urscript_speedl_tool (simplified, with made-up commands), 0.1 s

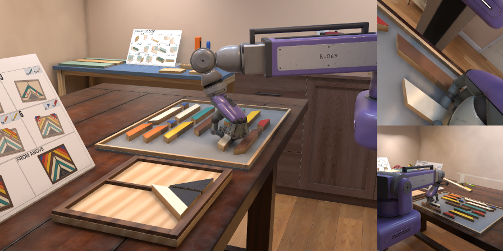R 108 377 1202, -19 98 8, 91 21 -36, 7, tips 18 28 104, 18 63 105, 7 36 86, -9 31 78, -18 32 70. Base. Camera 392, 0 27 96, 100 -1 0

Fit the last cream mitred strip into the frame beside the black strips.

speedl(in_tool([0.000, -0.001, -0.050, 0.00, 0.00, 0.00]), a=5)
rq_move(255)
set_thumb([0.001, 0.010, -0.006])
set_index([0.000, -0.009, -0.011])
set_middle([0.000, 0.000, 0.000])
set_ring([0.000, 0.000, 0.000])
set_little([0.010, 0.000, -0.001])
set_base([0.000, 0.000, 0.00])
